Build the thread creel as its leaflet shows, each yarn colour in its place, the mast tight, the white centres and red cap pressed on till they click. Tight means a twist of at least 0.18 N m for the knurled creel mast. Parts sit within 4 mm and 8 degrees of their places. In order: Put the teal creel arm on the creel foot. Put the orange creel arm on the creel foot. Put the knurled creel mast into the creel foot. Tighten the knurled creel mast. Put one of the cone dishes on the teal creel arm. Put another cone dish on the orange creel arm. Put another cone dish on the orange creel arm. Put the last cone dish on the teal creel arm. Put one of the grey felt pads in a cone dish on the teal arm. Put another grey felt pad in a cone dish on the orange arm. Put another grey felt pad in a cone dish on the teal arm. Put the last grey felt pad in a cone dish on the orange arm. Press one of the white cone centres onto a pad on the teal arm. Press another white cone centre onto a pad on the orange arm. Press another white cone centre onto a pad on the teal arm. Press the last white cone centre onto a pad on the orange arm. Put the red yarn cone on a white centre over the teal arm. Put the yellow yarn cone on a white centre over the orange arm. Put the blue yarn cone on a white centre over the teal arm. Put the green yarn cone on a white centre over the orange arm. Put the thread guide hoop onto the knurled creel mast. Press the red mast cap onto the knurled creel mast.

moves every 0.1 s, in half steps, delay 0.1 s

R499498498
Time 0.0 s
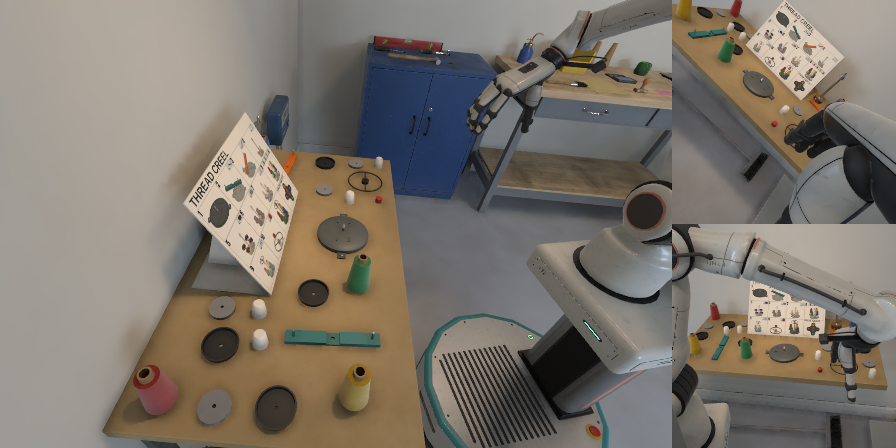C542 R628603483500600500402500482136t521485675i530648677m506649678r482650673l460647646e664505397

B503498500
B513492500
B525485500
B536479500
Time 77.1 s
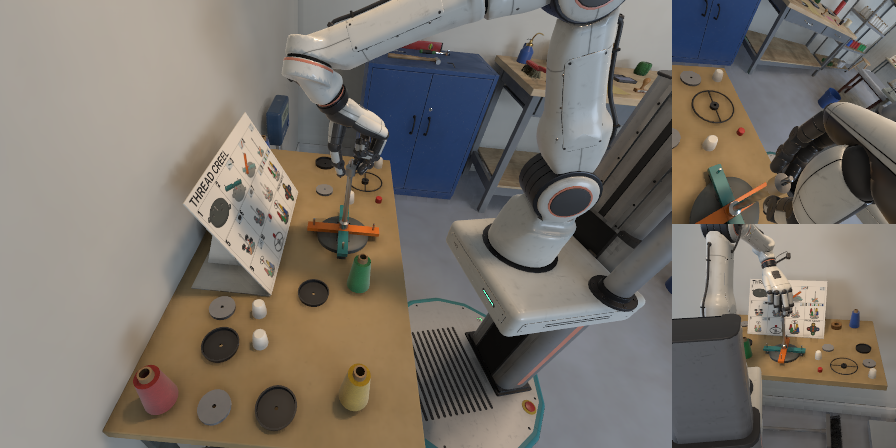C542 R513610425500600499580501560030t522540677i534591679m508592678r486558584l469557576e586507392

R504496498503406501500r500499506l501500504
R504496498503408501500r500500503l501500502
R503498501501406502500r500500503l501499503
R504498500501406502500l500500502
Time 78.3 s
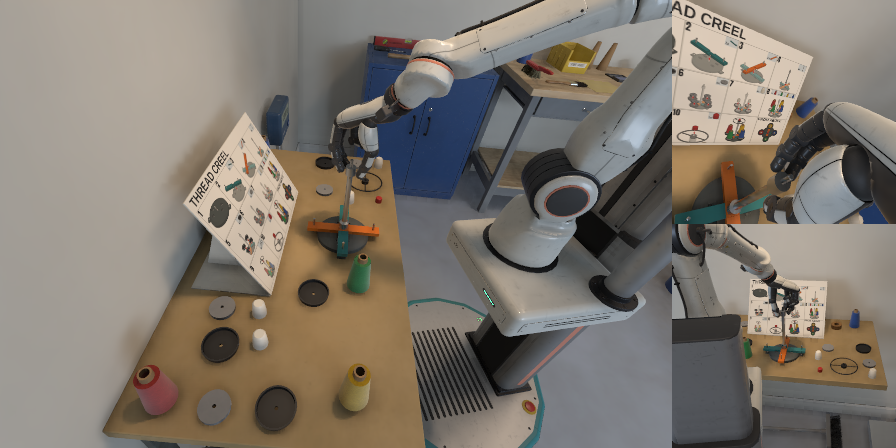C542 R514610425501600500423501564029t522541677i534591678m508592679r486557594l469556585e634503385

R501498502499468503500
R501498502499468503500
R501498502498468501500
R501500502498470501500
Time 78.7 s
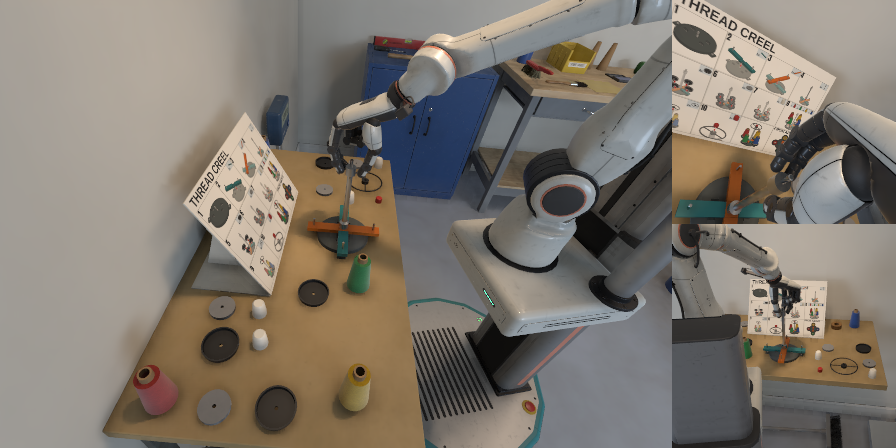C542 R514610425500600500409500542029t522541677i534592678m508592679r486557594l469556585e635503383

R501500502498470501500
R500500500498470501500
R498498501498470501500
R500500500498466501500
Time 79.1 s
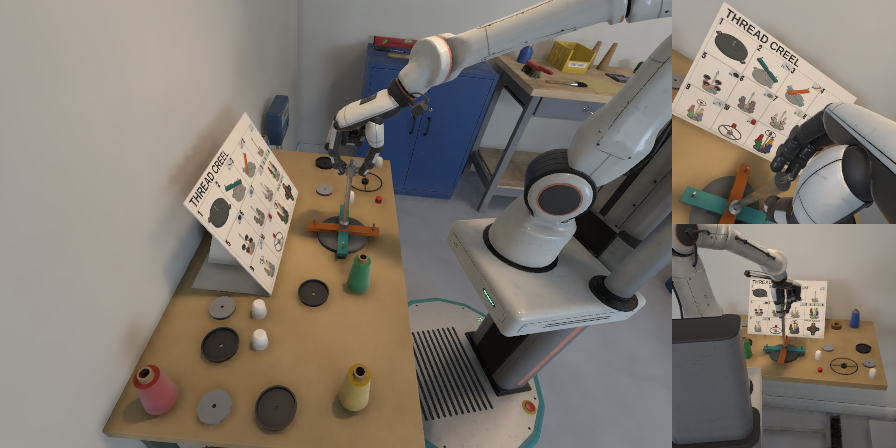C542 R514610425500600500402500519029t522541677i534592678m508592679r486557594l469556585e633503382

R501500502498460501500
R499498503498458501500
R498498501498458501500
R500500500498450501500
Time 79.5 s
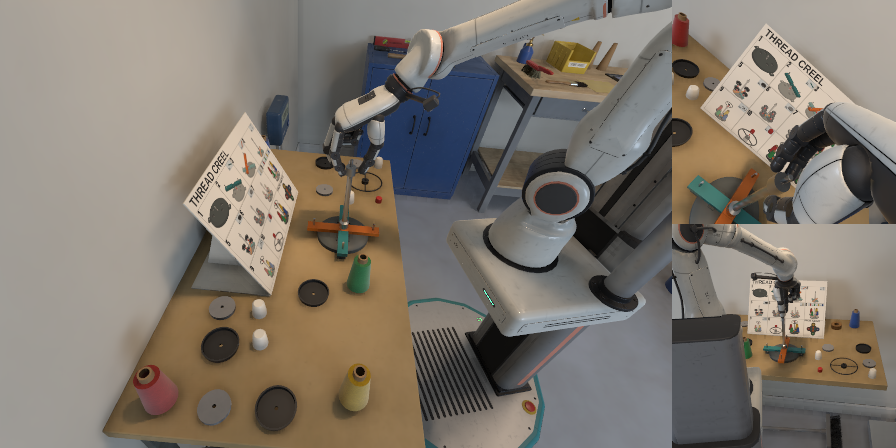C542 R514610425500600500400500490029t522541677i534592678m508592679r486557594l469556585e627502384

R501500502499436498500
R499500503499426498500
R499502503497416499500
R501502502496410497500
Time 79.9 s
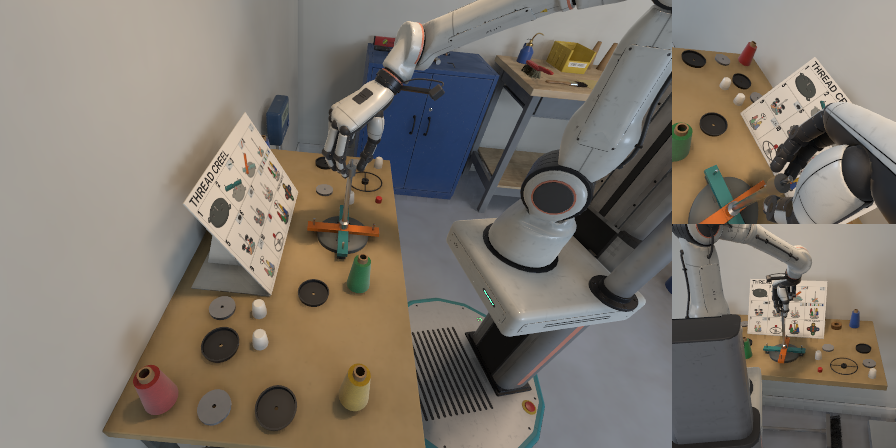C542 R514609426499600501416499446029t522541677i534592678m508592679r486557594l469556585e615501391

R501502502498408496500
R500502500498410496500
R500502500498424496500
R498500501499444494500
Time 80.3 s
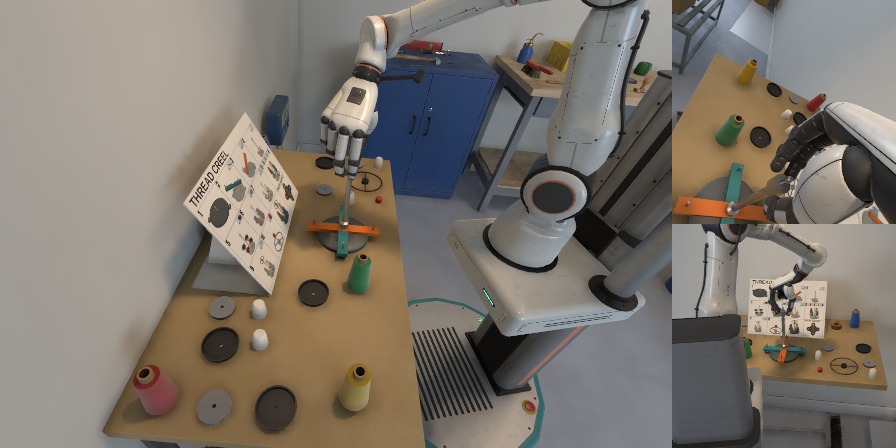C542 R514610426497600500469499405029t522541677i534592678m508592679r486557594l469556585e598504403

R501500502499470494500
hold
hold
hold
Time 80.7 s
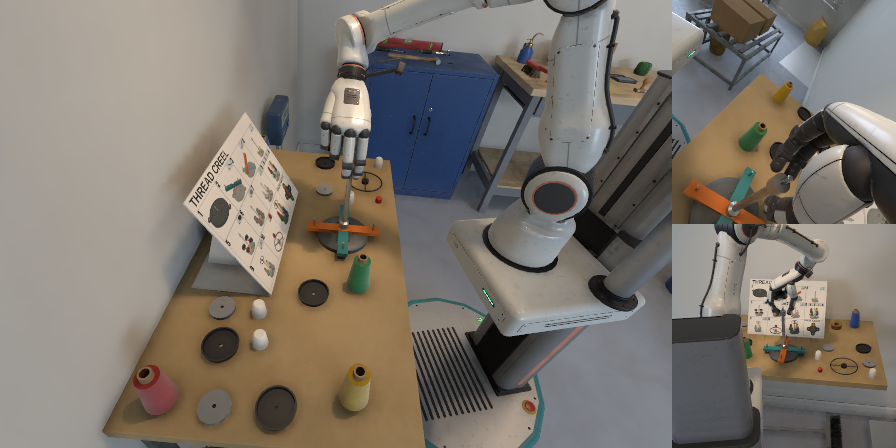C542 R514610426499600499495499400029t522541677i534592678m508592679r486557594l469556585e591507407

R501500497500504500500t500503499i500498500m500496499
R501500497500508500500t500506499i500496500m500494499
R504498498500512500500t500505500
R503498501500514500500i499496500m501495500
